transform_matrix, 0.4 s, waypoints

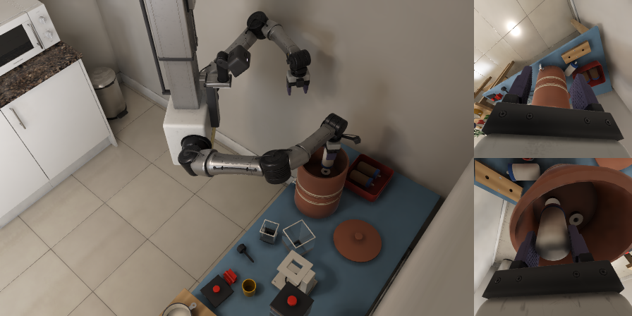R 612 -119 1036, 0 0 -100, 9 -100 0, 49. L 470 170 1129, 0 0 -100, 98 20 0, 64. Base. Camera 360 -1265 2432, -8 62 -78, 100 7 -5
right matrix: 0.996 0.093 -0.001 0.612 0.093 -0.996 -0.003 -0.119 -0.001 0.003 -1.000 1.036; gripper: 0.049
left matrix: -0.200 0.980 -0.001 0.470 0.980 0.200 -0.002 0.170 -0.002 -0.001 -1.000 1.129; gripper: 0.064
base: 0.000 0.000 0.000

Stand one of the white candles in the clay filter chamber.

right matrix: 0.996 0.093 0.000 0.612 0.093 -0.996 -0.001 -0.118 0.000 0.001 -1.000 0.998; gripper: 0.039
left matrix: -0.200 0.980 -0.001 0.471 0.980 0.200 -0.002 0.170 -0.002 -0.001 -1.000 1.129
